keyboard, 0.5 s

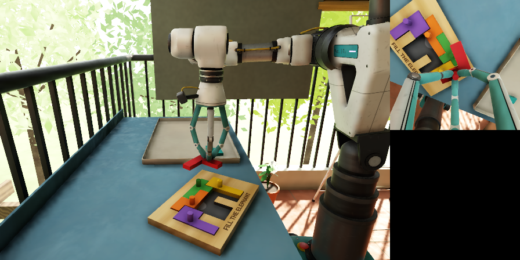R 38 285 605, -1 100 1, 2 -1 100, 9, tips 0 -10 199, 10 6 199, -9 5 199. Base. Camera 386, 0 33 94, 100 0 0

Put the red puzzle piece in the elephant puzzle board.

> d26 f40 s42 q6 x9
